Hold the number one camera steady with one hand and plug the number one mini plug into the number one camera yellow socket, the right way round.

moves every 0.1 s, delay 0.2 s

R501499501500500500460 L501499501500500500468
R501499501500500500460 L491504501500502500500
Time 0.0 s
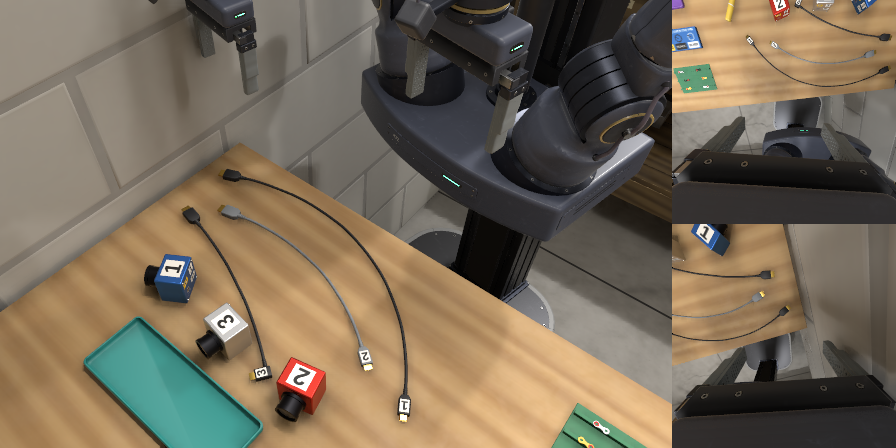C549 R459628435500600500438500578110e528542461 L531603376500600500438500578110e608541389

R500500501500500500460 L477512500500506500500
R500500501500500500460 L463520499500510500500
R500500501500500500460 L456525499499512501500
R501499501500500500462 L454526499499512502500
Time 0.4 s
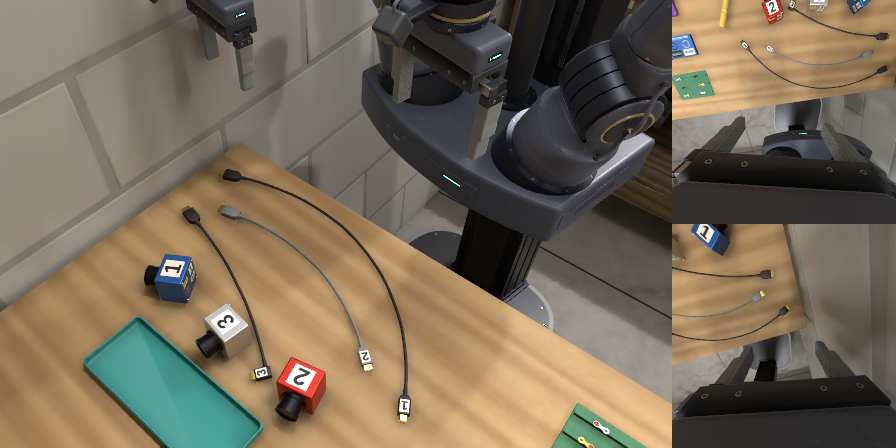C549 R459628435500600500438500578081e528542461 L525607376501600500442500582106e604540388

L453527499499513502500
L452528499500513501500
L454528499500513501500
L454529499500512501500
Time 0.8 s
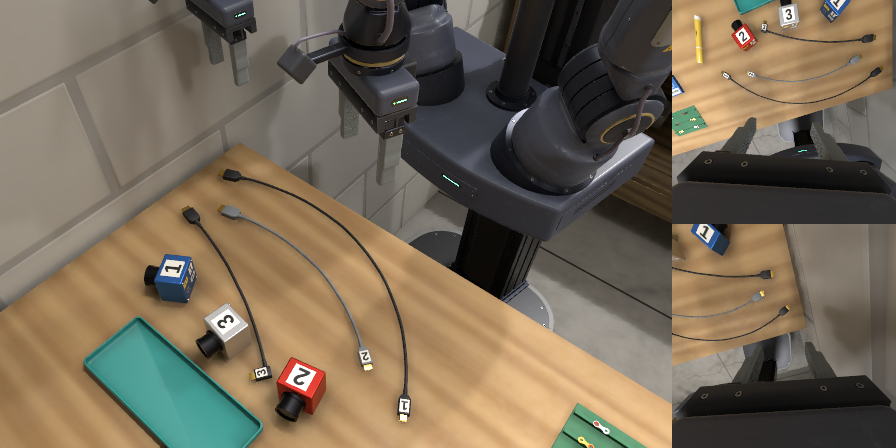C549 R459628435500600500438500578051e528542461 L505618375500600500458500591078e584541384

L454529499499512502500
L454531499499512502500
L456530499500512502500
L456531499500512501500
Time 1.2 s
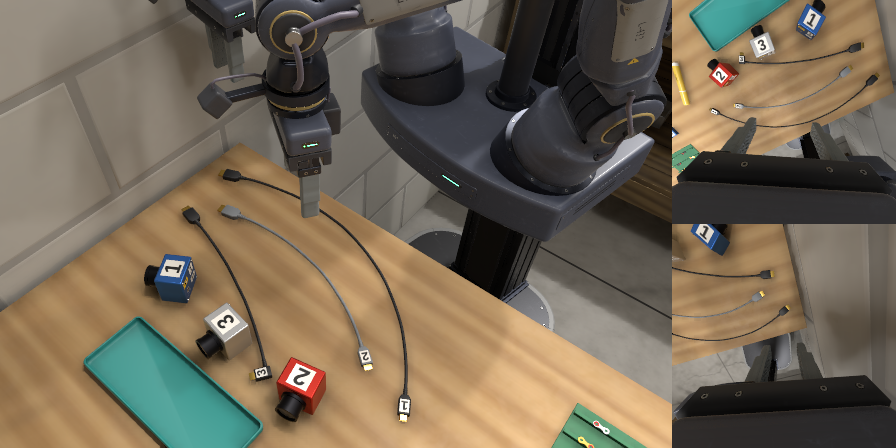C549 R459628435500600500438500578036e528542461 L486630375499600500474500597078e564547381

L455532498499512501500
L455533498499512501500
L456533499500512502500
L458533499500512502500
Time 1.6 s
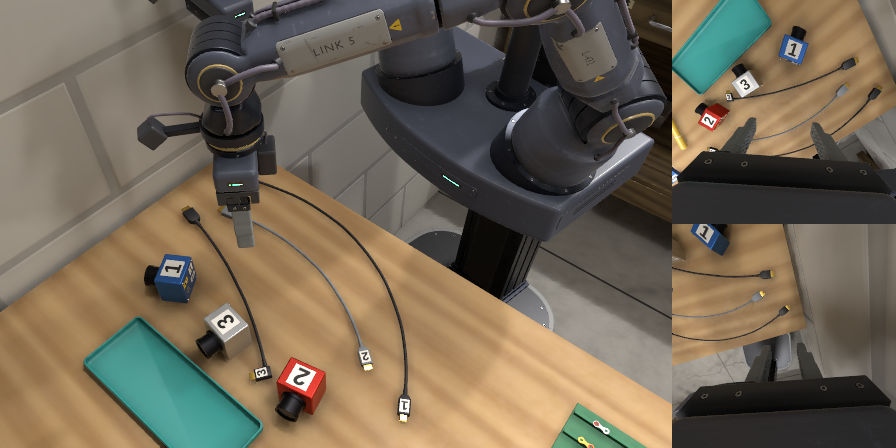C549 R459628435500600500438500578036e528542461 L467644374498600500491500600078e545559379

L458533498500511502500
L463530498500510501500
L469525499500508501500
L480516500499506501500
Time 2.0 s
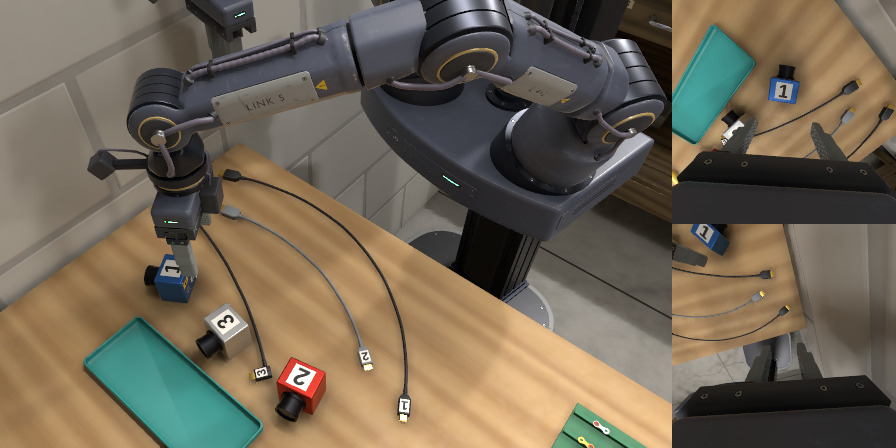C549 R459628435500600500438500578036e528542461 L450658373497600501508499600078e529576379

hold
L499500500
hold
hold
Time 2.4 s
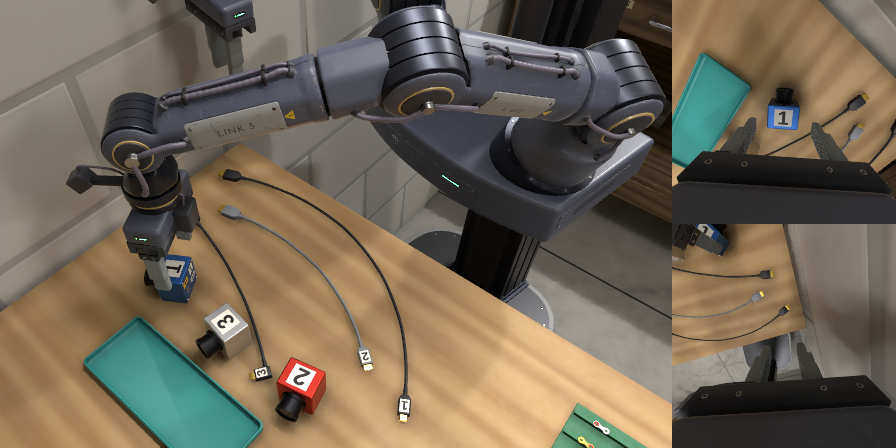C549 R459628435500600500438500578036e528541461 L443664373497600500515500599078e521588381

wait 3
R502499501 L502498501
hold
hold
L501499500
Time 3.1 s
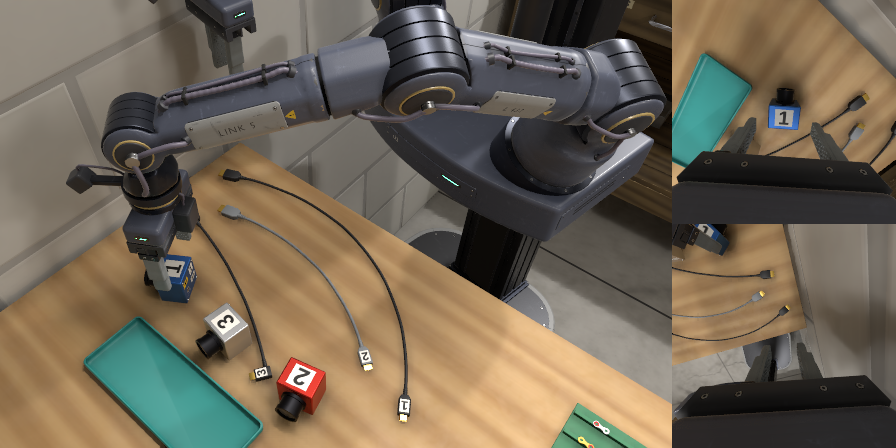C549 R459628435500600500438500578036e528541461 L442664373497600500515500599078e521588381

hold
L501501500
L502508500
L502515500
L502521500500499500500
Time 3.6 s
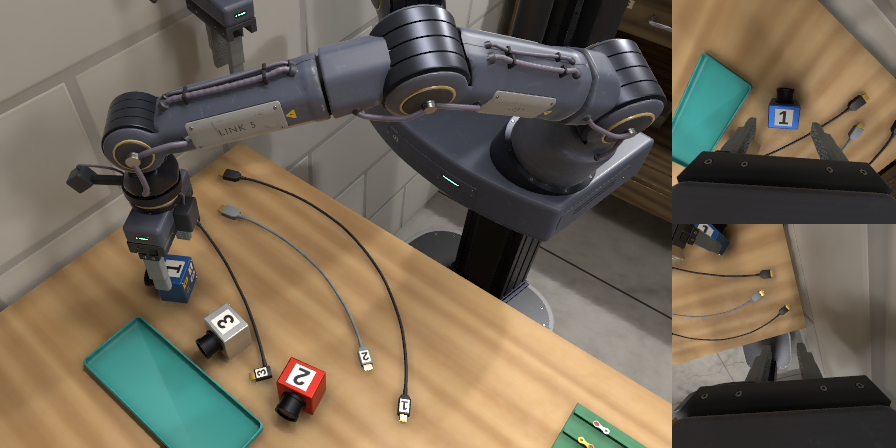C549 R459628435500600500438500578036e528541461 L443664373497600500515500599078e521588381

L502522500
L502520500
L502513500
L501507500
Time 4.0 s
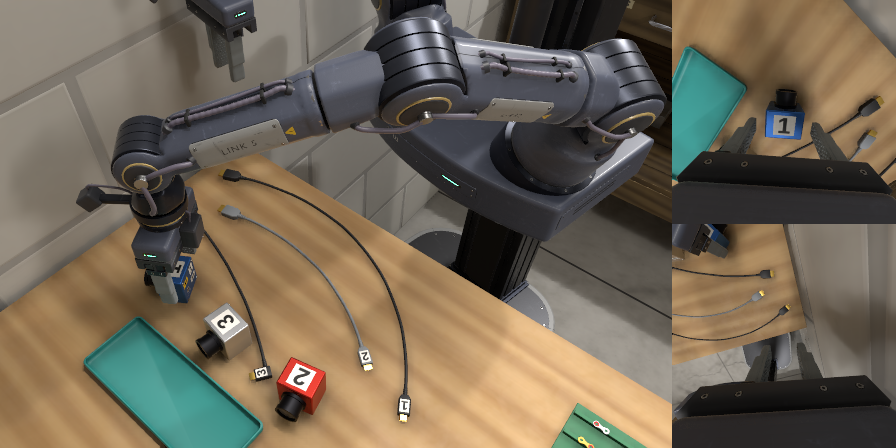C549 R459628435500600500438500578036e528541461 L443673373497600500514500599078e520590381

hold
hold
hold
L501499500500500501460
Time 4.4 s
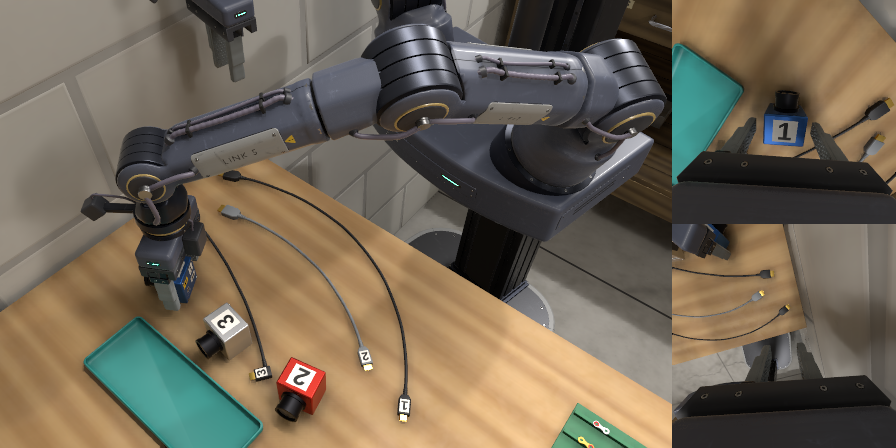C549 R459628435500600500438500578036e528541461 L443675373497600500514500599078e519592380

L501499500500500501460
L501499500500500500460
L501499501500500500460
L501499501500500500460
L502499501500500500460
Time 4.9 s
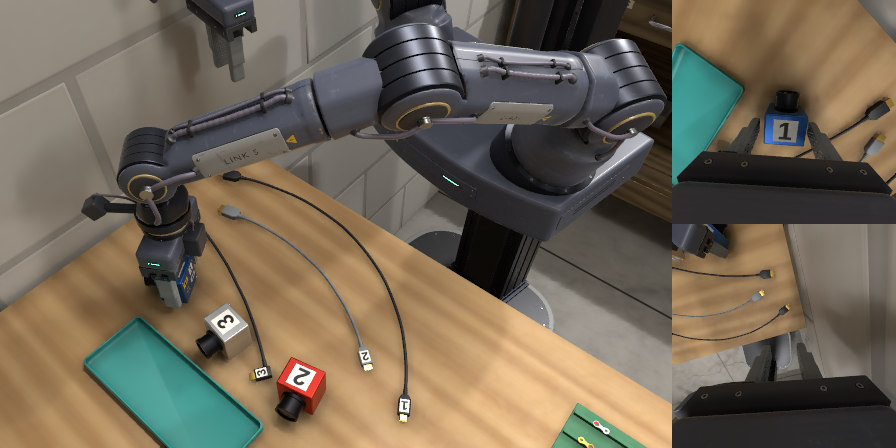C549 R459628435500600500438500578036e528541461 L443675372496600500514500599061e520592380

L501496500501500500490
L501485501502499501490
L502472499502497502490
L507462496503495502500
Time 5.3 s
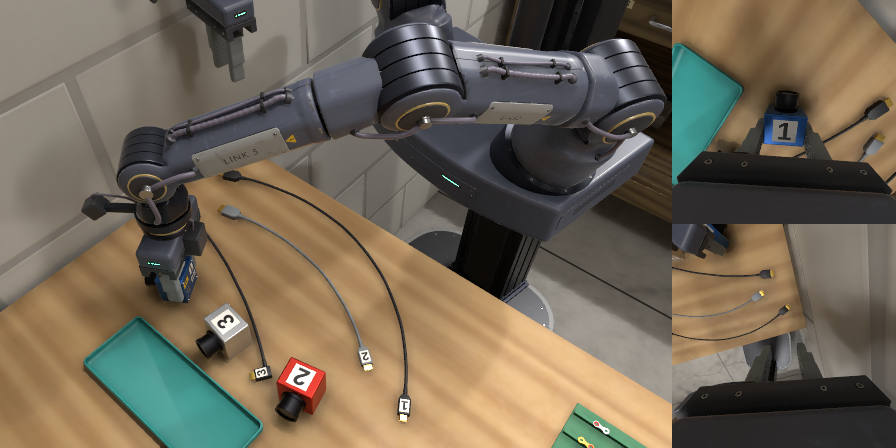C549 R459628435500600500438500578036e528541461 L443675373496600501514500599050e520592380

L514460492505494502500
L520464486507492504500
R502500498 L525472482509490505500
R505502493499499501500 L529480478510488505500
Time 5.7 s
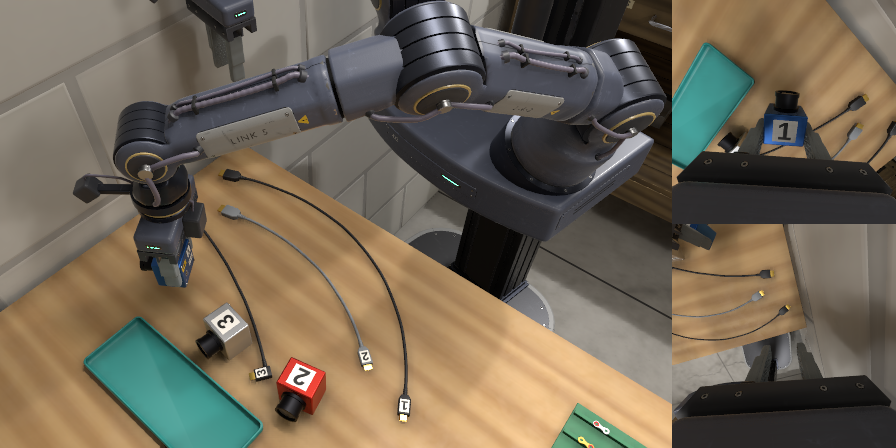C549 R459628435500600500438500578036e528541461 L446662371493600505508495600050e525583377

R509504486498497502500 L531487477511488505500
R514508478498495503500 L532493477511487506500
R519511470497494503500 L532496476512486507500
R524515461496492504500 L532498476512485507500
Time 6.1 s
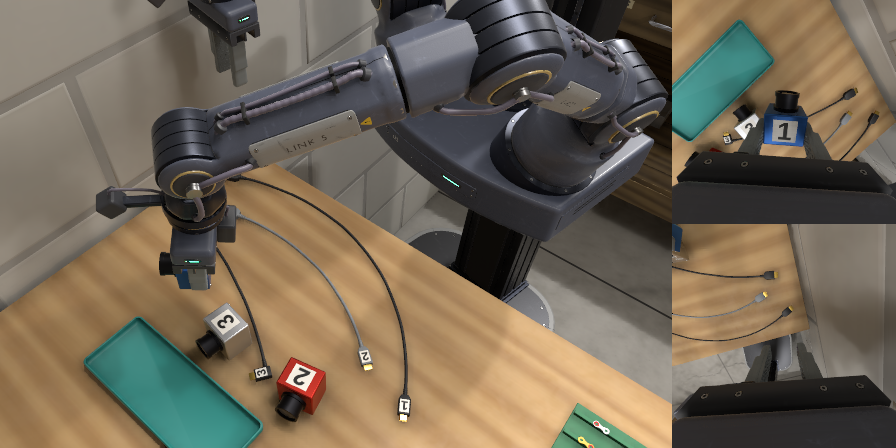C549 R461629432499600499436500577036e529542461 L456653362484597517493482598050e539573367

R527516455495491504500 L532498476512485507500
R528517453495490504500 L531499477512486507500
R528518453495490505500 L531499476512486507500
R528518452494490505500 L531499476512486507500
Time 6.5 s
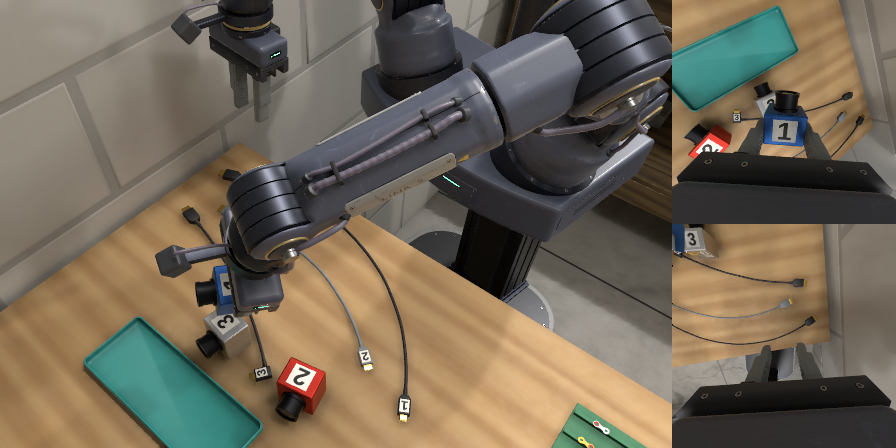C549 R470635417494600494428500570036e535544456 L470652352470591528475464590050e556568356

R528517452494491504500 L531500476512486506500
R528517453494491503500 L530501476512486506500
R529517452494490503500 L531503475513486507500
R528516453493490503500 L530504476512486507500
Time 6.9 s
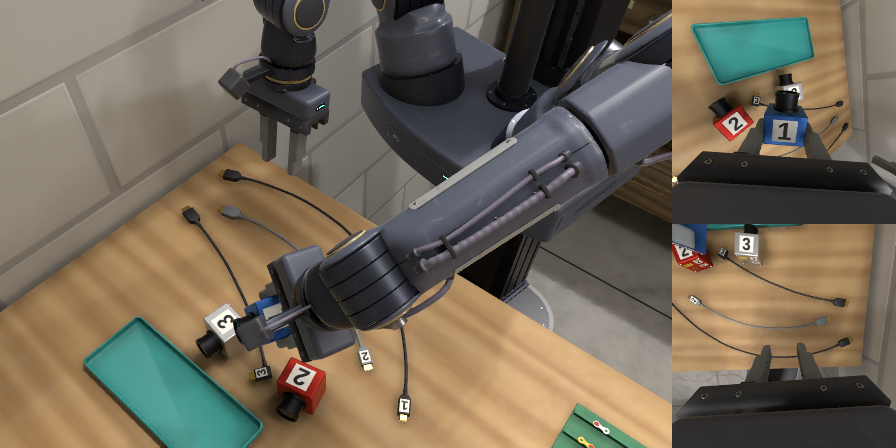C549 R481643397489598486419500559036e541548449 L482653342455582536463447576050e572568349

R528517453493490503500 L530505475512486507500
R528517453493490503500 L531507475512485507500e535516487
R529517452493490503500 L532510474512485507500
R529517452493490503500 L532513474512486507500
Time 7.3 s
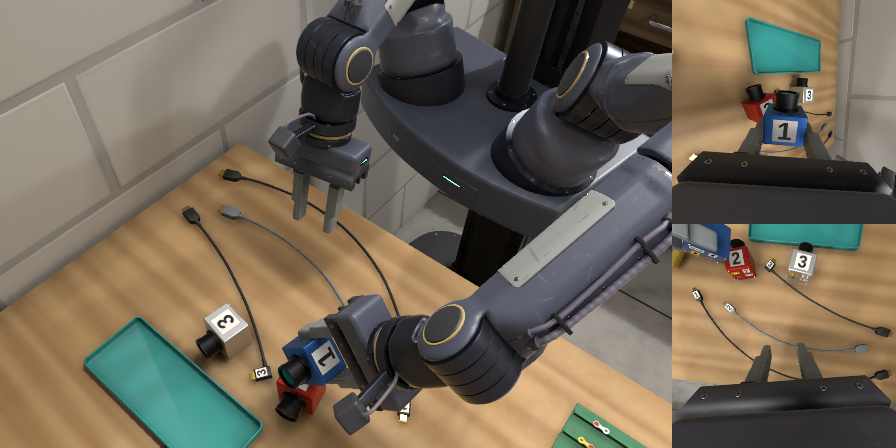C549 R493650376487596476412500547036e545554441 L495655331440570538455431556050e587572344

R527517453494491502500 L529514477512487507500
R528517451493490502500 L525514479510488505500
R528516452493490502500 L519511484508491504500
R530516452492490502500 L514508489505493503500
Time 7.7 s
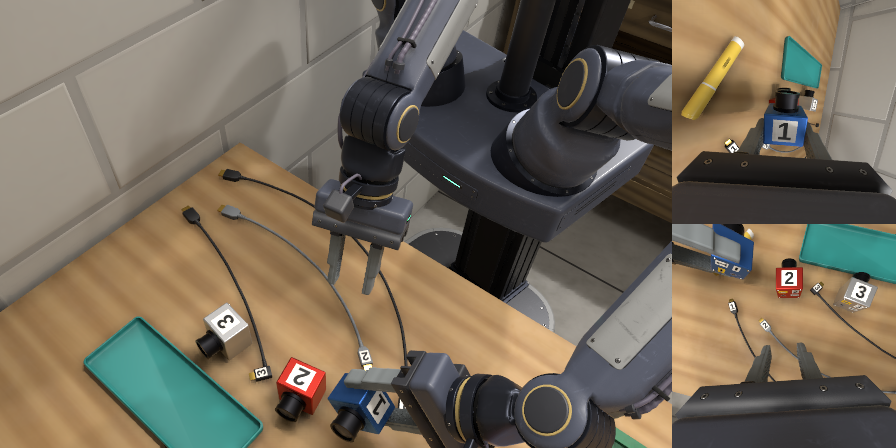C549 R505658356488593466406500534036e549563432 L508660320426557535453418533050e600580339

R527516455493491502500 L509505494503496502500
R524514461494492501500 L504502498501498501500
R518510470495494500500
R509504485497496500500
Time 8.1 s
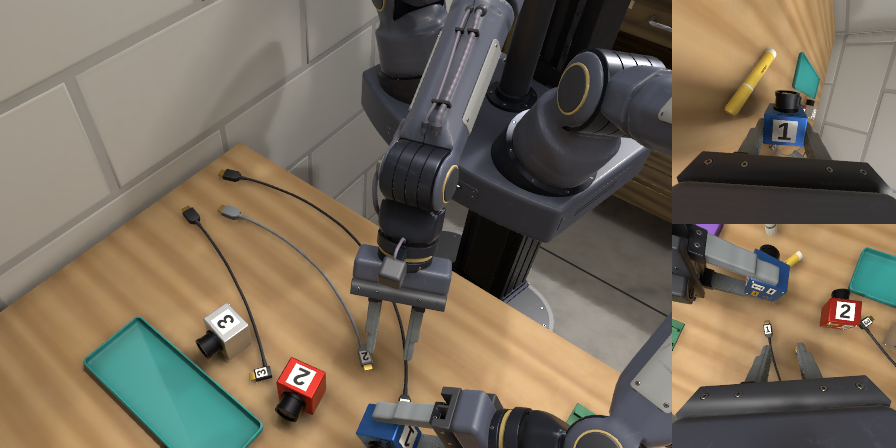C549 R517666336490589456402500521036e551574424 L514664314420550532454414521050e606585337

R503500495 L500498502500500500500
hold
hold
hold
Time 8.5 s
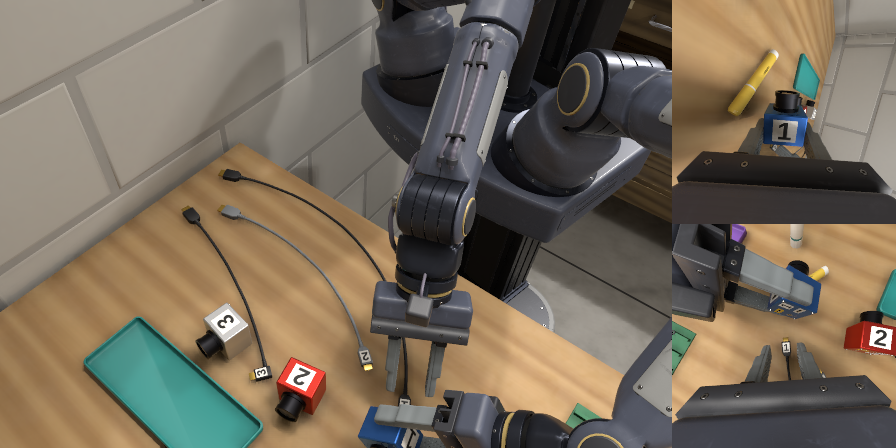C549 R522669328493588452401500515036e550580420 L514664314419550532454413520050e606585337

hold
R499498502
L500499502
R499498502
R499499502 L500499502
hold
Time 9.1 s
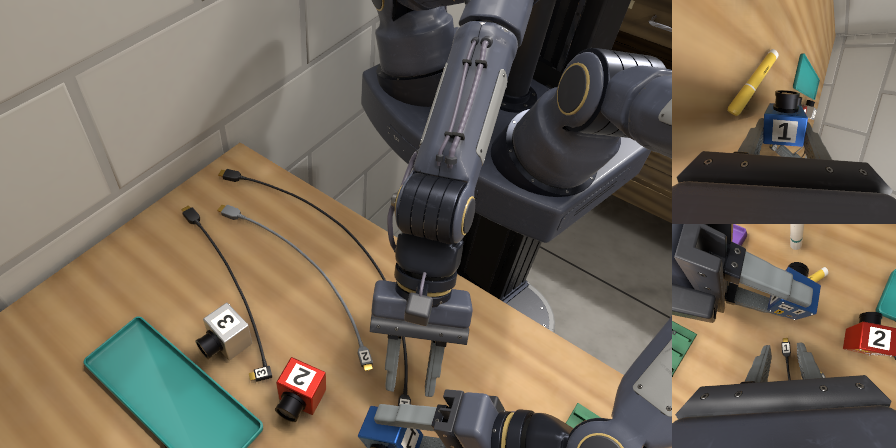C549 R521668328493587452401500515036e550579421 L514664314419550532454413520050e606585337

hold
R500507502498500501500e495500498
R499515501496500501500e494502497
R499520501495499501500e496507495
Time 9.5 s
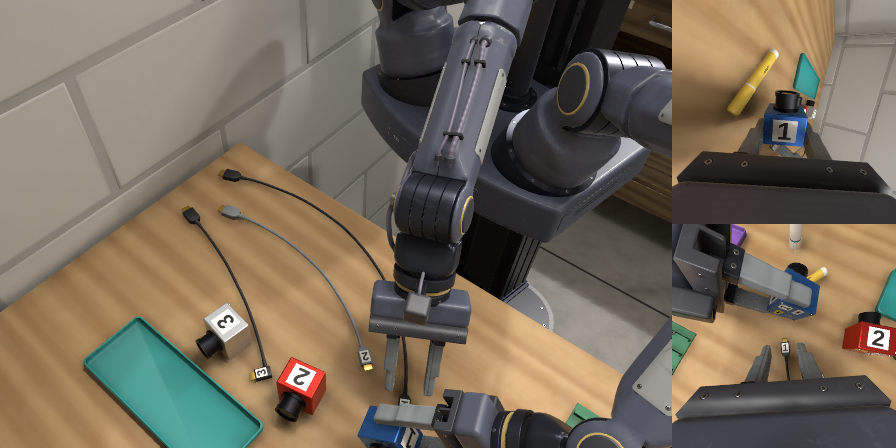C549 R521668328493587452401500515036e550579421 L514664314419550532454413520050e606585337

R499519501495499501500e499509495
R499515502e498507496 L500498502
R499508501e498505497
Re499504498
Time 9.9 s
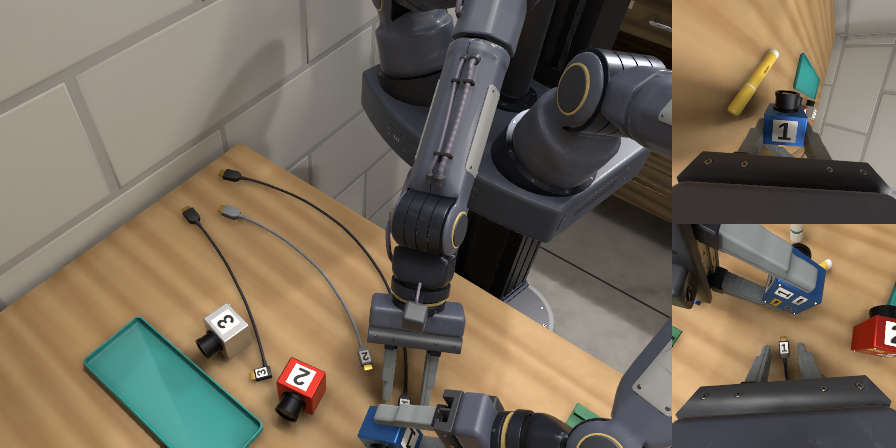C549 R521677328492584446401499514036e548581419 L514664314419550532454413520050e606585337

hold
R501499502
hold
hold
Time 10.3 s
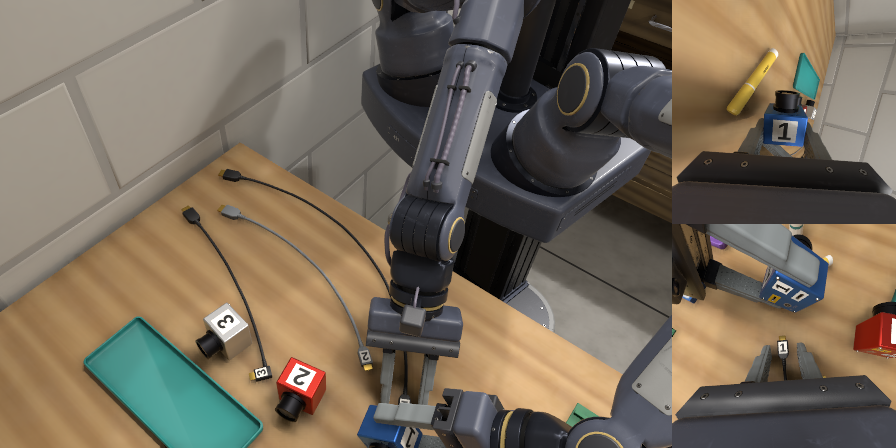C549 R521678328492584446401500514036e548582418 L514664314419550532454413520050e606585337

R500499501
R500499501499500500464
hold
hold
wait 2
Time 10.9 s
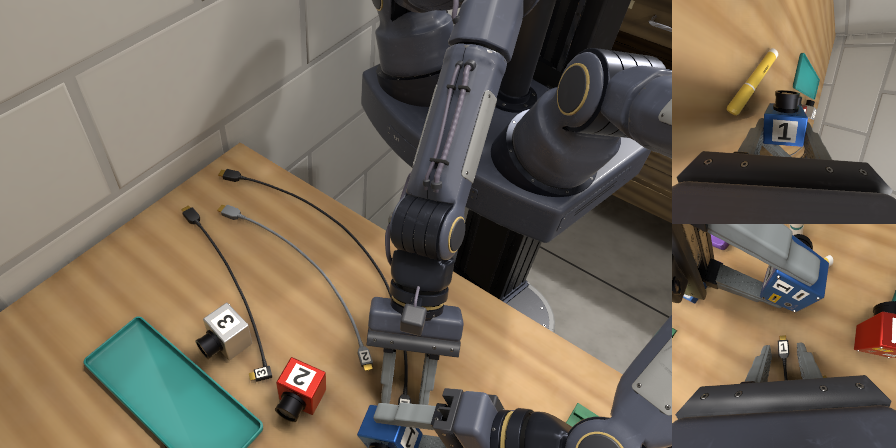C549 R521678328492583446401500514036e547582418 L514664314419550532454413520050e606585337

hold
R500497502500500499500 L500497502500500501500
R502485506499502495500e501490505 L502489506502500503500
R505471511498503491500e502480512 L504480510504501505500
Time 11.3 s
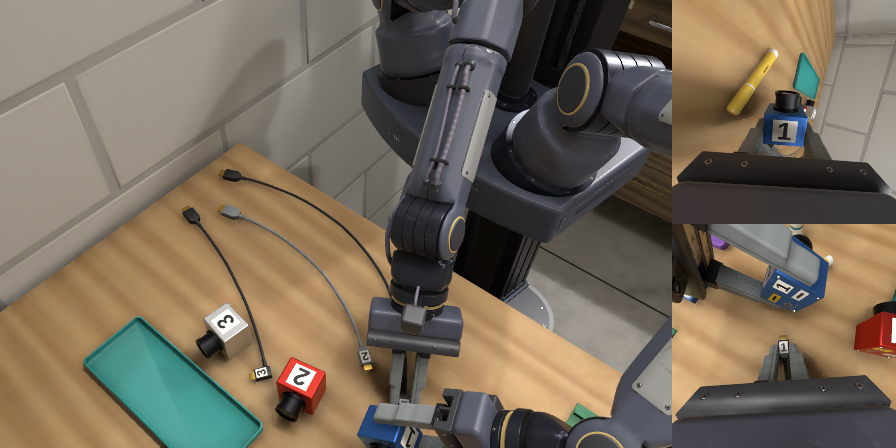C549 R521678328492583446401500514014e547582418 L514664314419550532454413520050e606585337

R507460514496504487500e501472518 L506472514505501507500
R507458515496505484500e499472520 L506470516506501509500
R507460514495506482500e497474519 L505470516506501511500
R507466513495506482500e498479516 L505473515507501511500
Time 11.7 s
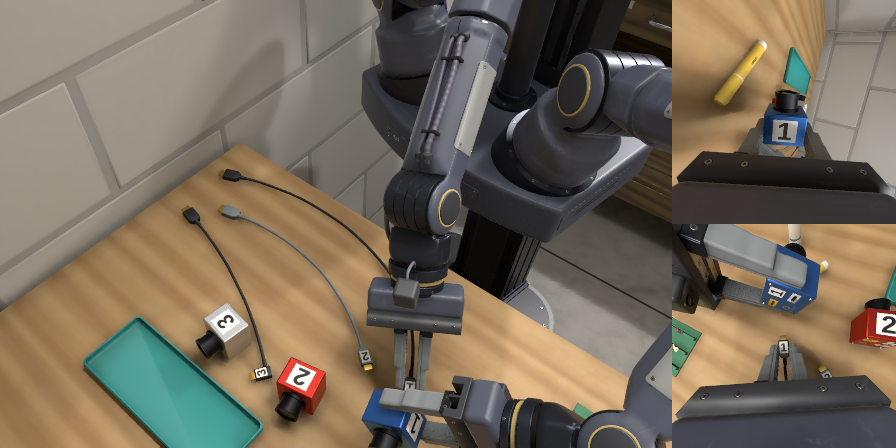C549 R522669331499582443402511518014e548574423 L515658318417543535460410516050e609583339

R507468513495507482500e500482515 L505474515508501511500
R507470513495507482500e502486514 L506476514508501511500
R507473512495506482500e504490512 L506479514507502511500
R506474512495506481500e506493509 L506480514507502511500
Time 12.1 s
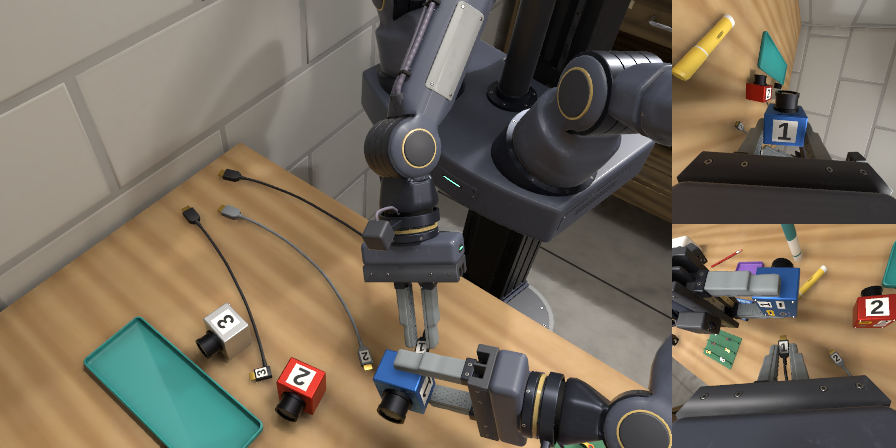C549 R525654336514576437411537525014e547564431 L517646323412527539474404507050e616582341

R507475512495506481500e508495508 L505480515508501511500
R507477511495506482500e508496507 L506482515508501511500
R507480511495506482500e505496506 L506484514507501511500
R506482511495507482500e504497504 L506486514507501511500
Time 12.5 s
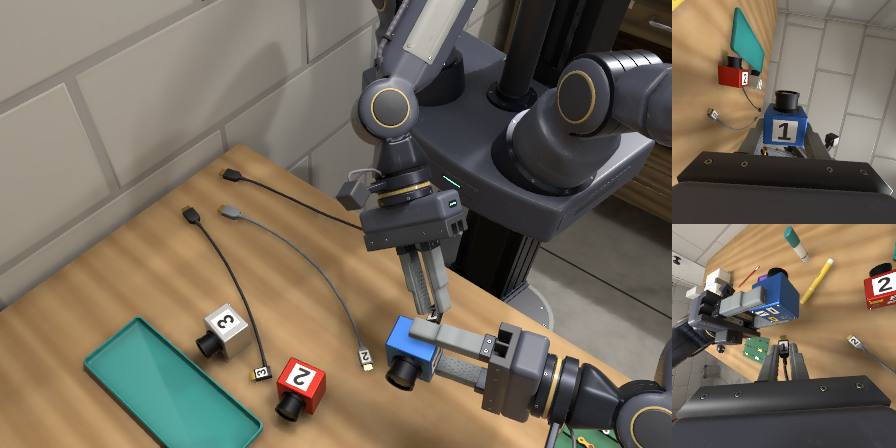C549 R528643341527566430426561529014e549560435 L520638329410508542489401497050e621584342

R505485511495507482500e500496505 L506487515508502511500
R506486511494506481500e496495505 L506489514508502512500
R506488511494506481500e500499502 L506490514507501512500
R506491510495506482500e503501499 L506491513507501511500
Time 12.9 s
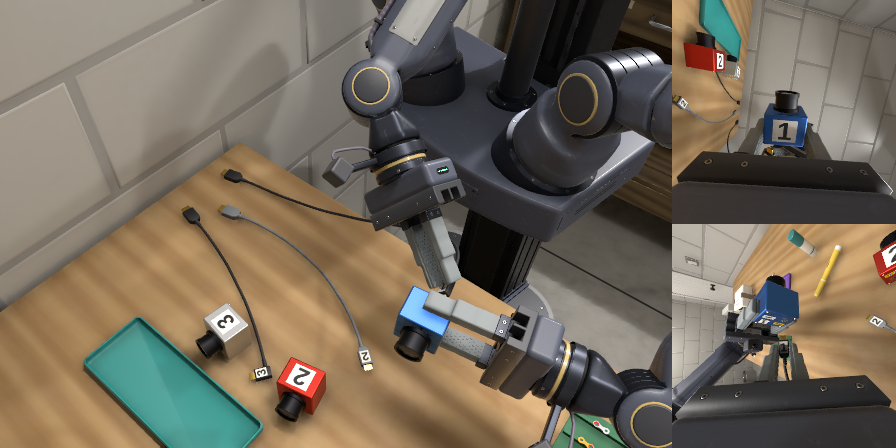C549 R530636345535553423447579530014e551558438 L522633334411490544504401486050e625588342

R505494508496505485500 L505493512506501509500
R502496506497504488500 L504495510505501507500
R500498503498502493500
R500499501 L501498503
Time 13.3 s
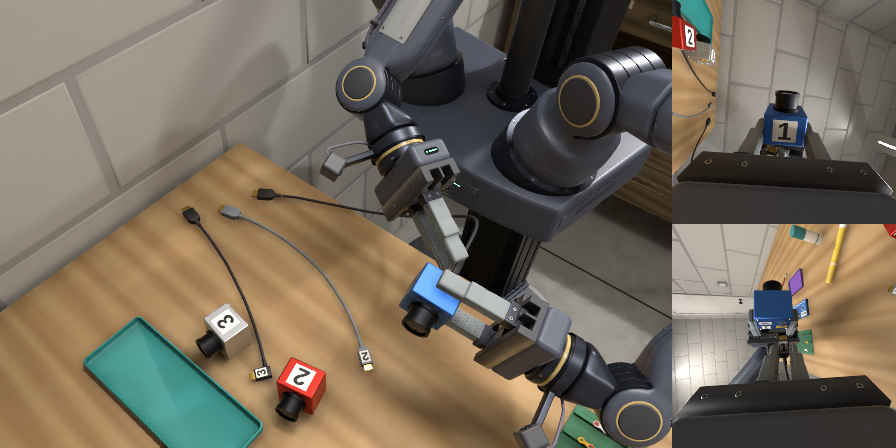C549 R533632348540537416472592528014e551558439 L525629339414472543519405476050e628595340

hold
R500499500
hold
hold
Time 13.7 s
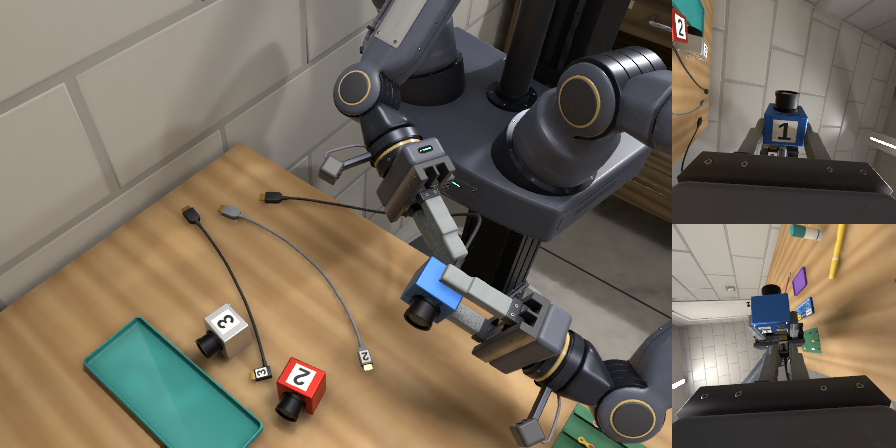C549 R533631349541533415478594526014e549558438 L525629340415468543522406474050e629597340

L500499502500500501500
hold
hold
hold
